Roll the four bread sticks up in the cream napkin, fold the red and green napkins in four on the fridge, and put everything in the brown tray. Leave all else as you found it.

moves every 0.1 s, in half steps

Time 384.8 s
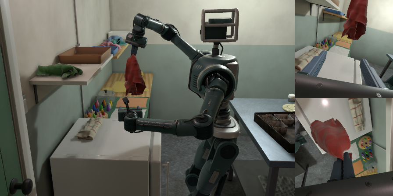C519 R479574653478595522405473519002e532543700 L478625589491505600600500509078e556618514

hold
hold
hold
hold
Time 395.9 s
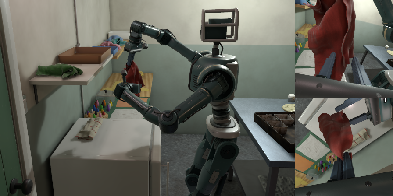C519 R474584653476596511446497416002e527552707 L486611642533514593594500466037e524626546

hold
hold
hold
hold
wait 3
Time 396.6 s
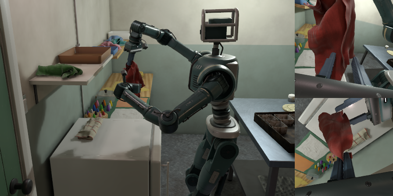C519 R474584653476596511446497416002e527552707 L486611642533514593594500466037e524626546

L500500500500500500494
hold
hold
hold
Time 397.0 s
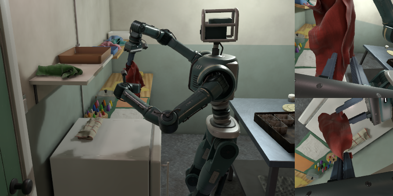C519 R474584653476596511446497416002e527552707 L486611642533514593594500466031e524626546

hold
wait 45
L500500500500500500492
hold
hold
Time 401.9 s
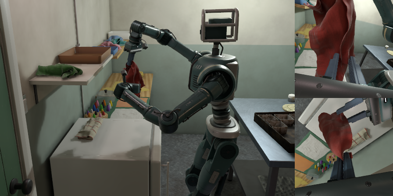C519 R474584653476596511446497416002e527552707 L486611642533514593594500466023e524626546

hold
L500502500500500500494
hold
hold
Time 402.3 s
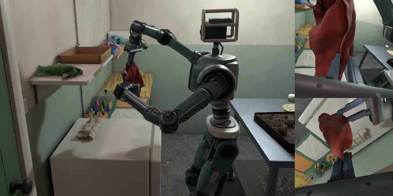C519 R474584653476596511446497416002e527552707 L486611642533514593594500466017e524626546

hold
L500500500500500500494
hold
hold
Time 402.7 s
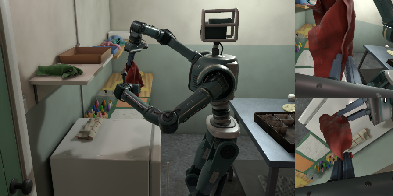C519 R474584653476596511446497416002e527552707 L486611642533514593594500466012e524626546

hold
L502500501500500500496
hold
hold
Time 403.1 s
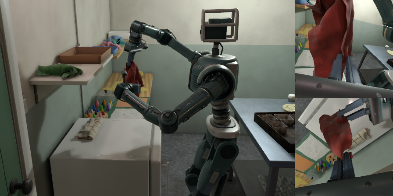C519 R474584653476596511446497416002e527552707 L486611642533514593594500466010e524626546

hold
L500500500500500500496
hold
L499500502
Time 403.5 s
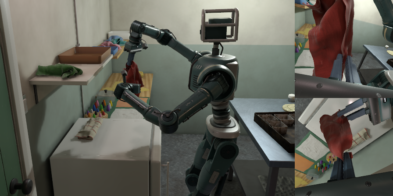C519 R474584653476596511446497416002e527552707 L486611642533514593594500466009e524626546

Le499492495
L500500500500500500496
hold
hold
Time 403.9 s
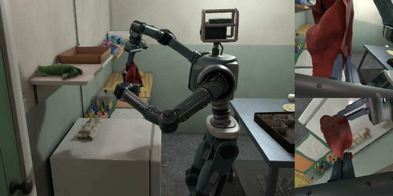C519 R474584653476597511446497416002e527552706 L486611643533514593594500466008e523625545

hold
hold
hold
hold
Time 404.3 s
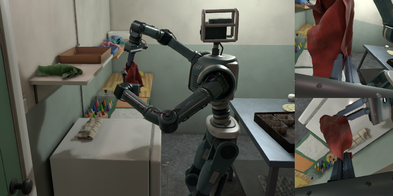C519 R474584653476596511446497416002e527552706 L486611643533514593594500466008e523625545

hold
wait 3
R502502504500504500500 L501500498496496502500
R503506506498510499500 L501498494491492504500
R505508512497514501500 L502496492485488505500
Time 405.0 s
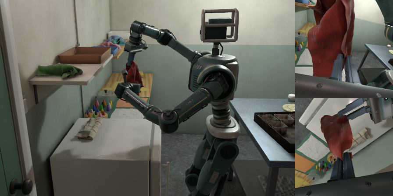C519 R474585654477597512443496418002e527552707 L486611642530517594595500469008e524624543

R505510515496518502500 L501494491483484506500
R508512518495520501500 L501494491482484508500
R509512517495520501500 L501496491480484507500
R508512518495520501500 L500496493481484505500
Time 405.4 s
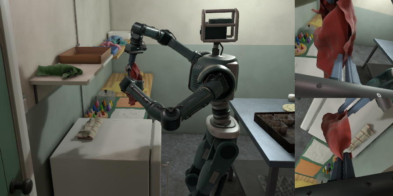C519 R476587657477597512432493427002e527553712 L486610640518531593598501481008e526618537

R508514518495520501500e506498522 L500494493483484506500
R508514518495522501500 L500496496482484508500
R509512517496522502500 L499496495482484508500
R510514518496520502500 L499496495480484507500
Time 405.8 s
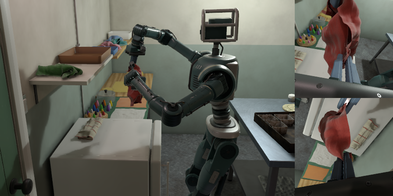C519 R478590661478597512421489439002e528553716 L486609639505544589600504492008e526612534

R509516519495520501500 L498496496480484507500
R508516521495520501500 L497496498481484505500
R508514521495520501500 L497496498483484506500
R509514519495522501500 L498496496480488507500
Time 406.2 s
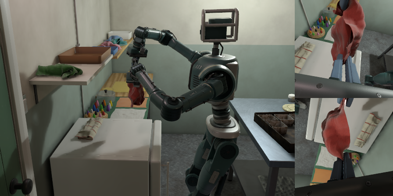C519 R480593665478597511413486452002e529554722 L486608638492556582600509504008e525605532

R511516520496524500500 L498498496478492506500
R511518520496524500500 L498498499477496503500
R510516522496524500500e510500522 L499500502477498500500
R512516523495524501500 L500498504476500502500
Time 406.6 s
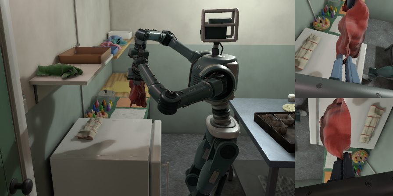C519 R482597670480597512406484469002e531555726 L485608638487569571599512506008e522599536

R512516523495526501500 L500498507476500502500
R514520524496526500500 L498498508476500502500
R512520523496526500500 L497498510478500501500
R514520524495526501500 L496498511478500501500
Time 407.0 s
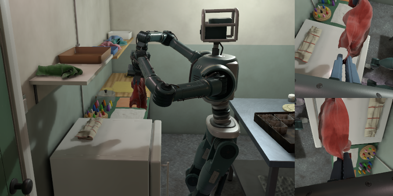C519 R485601675482598512402483488002e533557732 L485608640486580558599514504008e517592542

R514520524495524501500 L497498512476500502500
R514520527496524500500 L498498515476500502500e481458544
R514520524496524500500 L496498514478500501500
R512516519496520500500 L496498511483500502500
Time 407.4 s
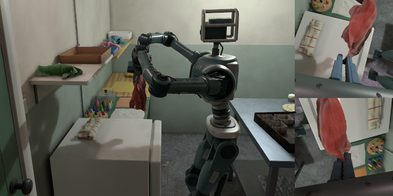C519 R488605680483598512402482507002e535559737 L484607643485589543599516501008e513585551

R508512514497514501500e511498513 L498498508487500502500
hold
R501500503500502500500
L500500500
